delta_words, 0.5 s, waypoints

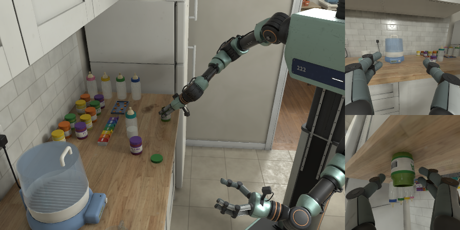R -30 790 1367, -55 71 44, -62 0 -78, 71, tips 0 -46 145, 12 42 146, -12 41 146. L 159 697 689, -94 -21 27, 26 5 96, 89, tips 0 54 145, 12 -52 147, -12 -52 146. Camera 1753, 0 51 86, 100 0 0

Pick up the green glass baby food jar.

R left 5 down 6 away 3 tipaway 0 close 17t500509500i500491500m500491500 L right 0 tipaway 0 open 1t500501500i500499500m500500500
